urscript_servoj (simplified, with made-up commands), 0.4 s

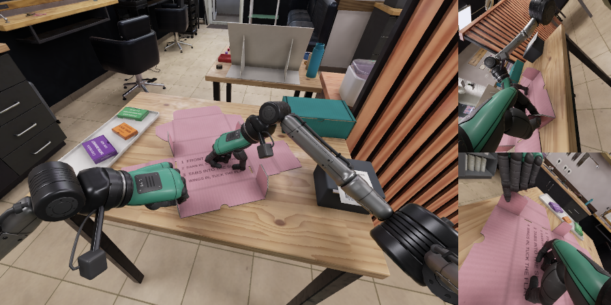R joints 53 25 -40 88 68 -78 -40, 543 -50 -4, 1 1 -100, 23 97 1, 17, tips 15 24 104, 17 68 105, 7 44 73, -9 41 64, -22 39 58. L joints 24 47 -27 135 56 -63 -27, 418 73 46, 35 -8 -93, -25 95 -17, 0, tips 15 -40 123, 17 -52 124, 6 -45 63, -10 -42 56, -22 -42 51. Torso joints 202. Base. Head -6 34. Camera 162 -10 434, 72 -9 -69, -10 -99 2
right: servoj([0.9261, 0.4360, -0.6959, 1.5274, 1.1948, -1.3598, -0.6959])
right: rq_move(210)
right: set_thumb([0.015, 0.024, 0.104])
right: set_index([0.017, 0.068, 0.105])
right: set_middle([0.007, 0.044, 0.073])
right: set_ring([-0.009, 0.041, 0.064])
right: set_little([-0.022, 0.039, 0.058])
left: servoj([0.4192, 0.8173, -0.4686, 2.3600, 0.9826, -1.1072, -0.4712])
left: rq_move(255)
left: set_thumb([0.015, -0.040, 0.123])
left: set_index([0.017, -0.052, 0.124])
left: set_middle([0.006, -0.045, 0.063])
left: set_ring([-0.010, -0.042, 0.056])
left: set_little([-0.022, -0.042, 0.051])
set_torso([0.202])
set_base([0.000, 0.000, 0.0000])
set_head([-0.1060, 0.5930])

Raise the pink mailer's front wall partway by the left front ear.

right: servoj([0.9160, 0.4316, -0.7043, 1.5077, 1.1905, -1.3506, -0.7081])
right: rq_move(202)
right: set_thumb([0.016, 0.023, 0.106])
right: set_index([0.016, 0.071, 0.108])
right: set_middle([0.007, 0.044, 0.072])
right: set_ring([-0.010, 0.041, 0.065])
right: set_little([-0.021, 0.039, 0.058])
left: servoj([0.5158, 0.7675, -0.4462, 2.2682, 1.1194, -1.2009, -0.4752])
left: set_thumb([0.019, -0.069, 0.108])
left: set_index([0.023, -0.024, 0.107])
set_torso([0.201])
set_base([0.000, 0.000, 0.0004])
